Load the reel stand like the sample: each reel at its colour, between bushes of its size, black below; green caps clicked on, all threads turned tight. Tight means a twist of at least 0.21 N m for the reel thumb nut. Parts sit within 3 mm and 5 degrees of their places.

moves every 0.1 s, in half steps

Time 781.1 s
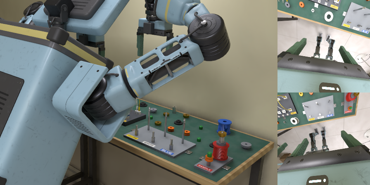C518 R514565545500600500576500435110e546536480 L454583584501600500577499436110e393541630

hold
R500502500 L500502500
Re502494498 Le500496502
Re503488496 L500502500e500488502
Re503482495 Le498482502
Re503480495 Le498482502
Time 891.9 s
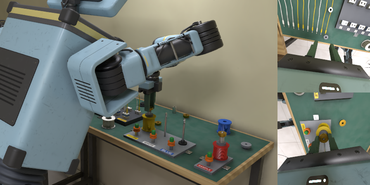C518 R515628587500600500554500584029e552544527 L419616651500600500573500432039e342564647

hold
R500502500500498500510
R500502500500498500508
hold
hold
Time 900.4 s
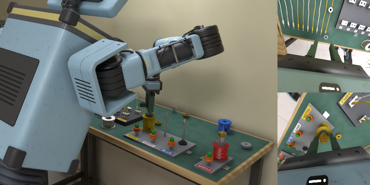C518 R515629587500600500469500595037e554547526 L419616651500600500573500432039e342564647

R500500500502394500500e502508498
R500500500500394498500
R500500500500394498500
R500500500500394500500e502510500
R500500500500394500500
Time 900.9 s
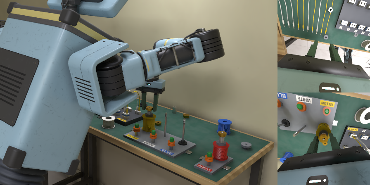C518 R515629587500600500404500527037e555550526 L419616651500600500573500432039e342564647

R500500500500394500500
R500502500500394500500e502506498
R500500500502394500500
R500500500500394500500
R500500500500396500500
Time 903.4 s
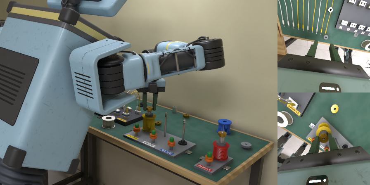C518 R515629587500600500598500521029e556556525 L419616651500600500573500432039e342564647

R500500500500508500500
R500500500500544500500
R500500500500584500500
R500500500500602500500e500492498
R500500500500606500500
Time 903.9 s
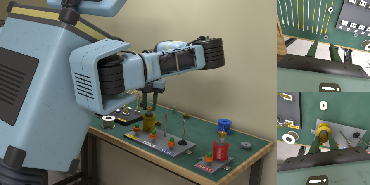C518 R515629587500600500592500461029e556556525 L419616651500600500573500432039e342564647

R500500500500606500500
R500500500500606500500e497494504
R500500500500608500500
R500500500500606500500
R500500500500606500500e498492502
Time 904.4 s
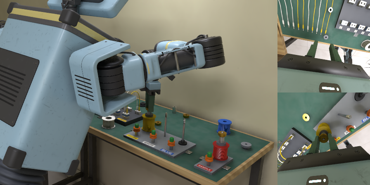C518 R515629587500600500519500402029e556555525 L419616651500600500573500432039e342565647

R500500500500606502500
R500500500500606502500e498492502
R500500500500608500500
R500500500498606500500
R500500500498606500500e497490504
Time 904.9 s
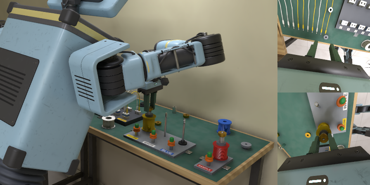C518 R515629587500600500436500423029e556553525 L419616651500600500573500432039e342564647

R500500500500606500500
R500500500500606500500
R500500500500608500500e498490500
R500500500500606502500
R500500500500606502500
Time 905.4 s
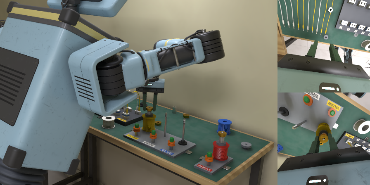C518 R515629587500600500402500521029e555550526 L419616651500600500573500432039e342564647

R500500500500606500500e495488503
R500500500500606500500
R500500500500608502500
R500500500500606502500e495490503
R500500500500606500500
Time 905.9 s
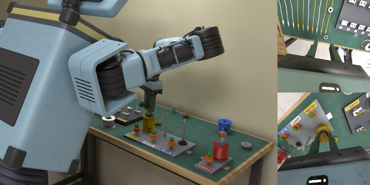C518 R515629587500600500463500593029e554548526 L419616651500600500573500432039e342564647

R500500500500606500500
R500500500500606500500
R500500500500606500500e495488503
R500502500500600500500
R500500500500564502500
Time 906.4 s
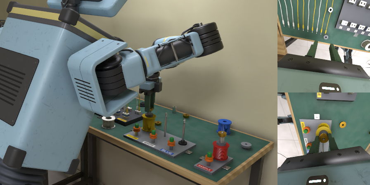C518 R515629587500600500552500585029e553545527 L419616651500600500573500432039e342564647

R500500500500524502500
hold
hold
R500500500500500500510
R500500500500500500508
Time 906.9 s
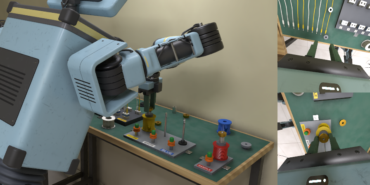C518 R515629587500600500556500583038e553545527 L419616651500600500573500432039e342564647

hold
hold
R500500500500492500500
R500500500500456500500e497500504
R500500500500418500500
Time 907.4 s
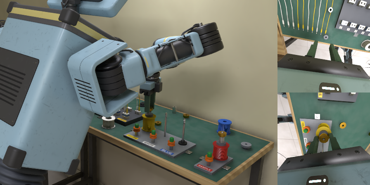C518 R515629587500600500536500593036e553545527 L419616651500600500573500432039e342564647

R500500500500398500500
R500500500500394498500
R500502500500394498500e505508497
R500500500500394500500
R500500500500394500500
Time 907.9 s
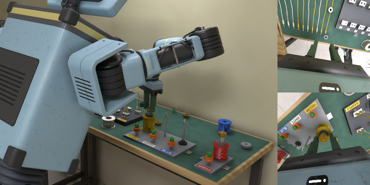C518 R515629587500600500443500582036e554548526 L419616651500600500573500432039e342564647

R500500500500394500500e502506498
R500500500500394500500
R500500500500394500500
R500502500500394500500e505508495
R500500500502394500500
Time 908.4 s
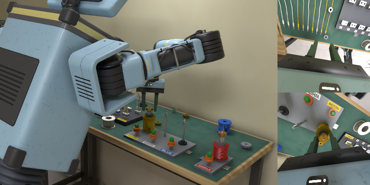C518 R515629587500600500400500498036e555551526 L419616651500600500573500432039e342564647

R500500500502394500500
R500500500500394500500e502506498
R500500500500394500500
R500500500500394500500
R500500500500394500500e500504502
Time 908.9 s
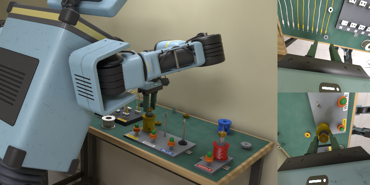C518 R515629587500600500446500416036e556553525 L419616651500600500573500432039e342564647

R500500500500394500500
R500500500500394500500
R500500500500394500500
R500500500502394500500e500502500
R500500500502394500500
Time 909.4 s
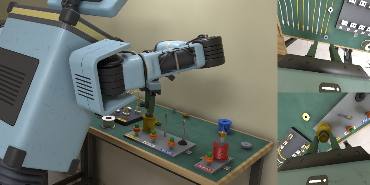C518 R515629587500600500540500408036e556555525 L419616651500600500573500432039e342564647

R500500500500394498500
R500500500500394498500
R500500500500394500500e500500500
R500500500500394500500
R500500500500394500500
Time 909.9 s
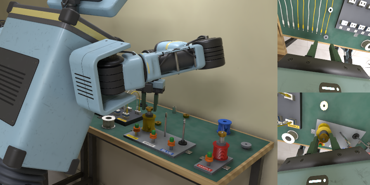C518 R515629587500600500596500473036e556555525 L419616651500600500573500432039e342564647

R500502498500402500500
R500500500500438500500
R500498500500476500500
hold
R500500500
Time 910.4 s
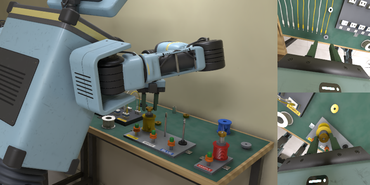C518 R515629587500600500598500520036e557557525 L419616651500600500573500432039e342564647

R500500500500502500463
hold
R500500500500500500500
hold
R500500500500506500500
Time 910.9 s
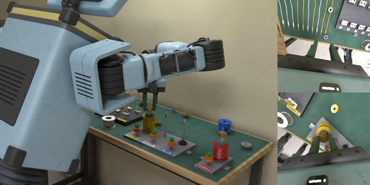C518 R515629587500600500598500519028e557557525 L419616651500600500573500432039e342564647

R500500500500544500500e497494504
R500500500500582500500
R500500500500602500500e498490502
R500500500500606500500
R500500500500606500500
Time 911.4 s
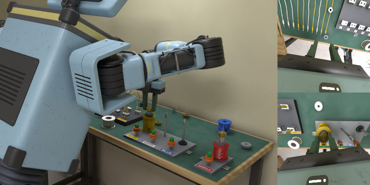C518 R515629587500600500582500443028e556555525 L419616651500600500573500432039e342564647

R500500500500606500500e497496504
R500500500500606502500
R500500500500606502500
R500500500500606500500e498490502
R500500500500606500500
